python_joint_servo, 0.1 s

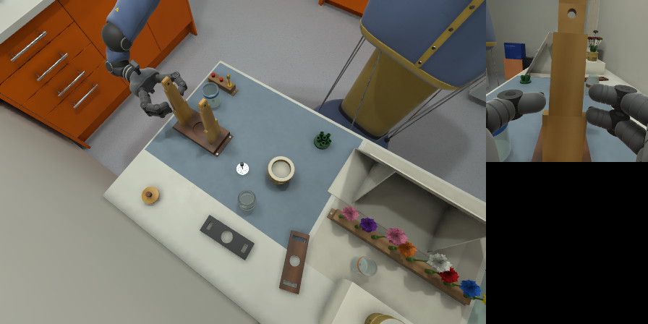R joints 79 56 -104 67 -32 93 124, 788 -386 147, -25 97 0, 97 25 0, 46, tips 0 -35 158, 15 34 160, -15 34 161. Torso joints 630. Base. Camera 885 102 782, -18 -27 -94, -76 65 -4
arm.servo_j([1.383, 0.977, -1.820, 1.166, -0.560, 1.632, 2.164])
arm.gripper.move(0.046)
arm.move_thumb(0.000, -0.035, 0.158)
arm.move_index(0.015, 0.034, 0.160)
arm.move_middle(-0.015, 0.034, 0.161)
torso.move(0.630)
base.move(0.000, 0.000, 0.000)

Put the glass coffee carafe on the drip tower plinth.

arm.servo_j([1.389, 0.976, -1.830, 1.158, -0.557, 1.641, 2.164])
arm.move_thumb(0.000, -0.035, 0.159)
